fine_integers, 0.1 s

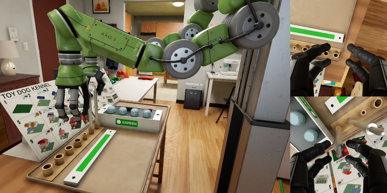R 606 -76 210, 0 0 -100, 50 86 0, 29, tips 18 -23 146, 18 23 146, -18 22 146, -18 -23 146. L 458 272 249, 0 0 -100, -22 98 0, 32, tips 19 24 147, 18 -24 147, -18 -24 147, -18 24 147. Base. Camera 146 677 453, 23 -93 -29, -97 -25 3
60619,-7562,20969,-8151,-30295,11,2946,1836,-2279,14628,1842,2267,14591,-1842,2186,14588,-1842,-2344,14578,45831,27153,24893,3416,-31209,-54,3242,1854,2423,14675,1842,-2419,14687,-1842,-2424,14657,-1842,2392,14664,0,0,0

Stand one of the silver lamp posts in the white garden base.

60609,-7509,17784,-8162,-30333,-24,3168,1835,-2379,14677,1842,2402,14634,-1842,2376,14682,-1842,-2351,14611,45812,27164,24893,3417,-31210,-57,3236,1854,2427,14656,1842,-2502,14681,-1842,-2452,14643,-1842,2340,14669,1,-10,2
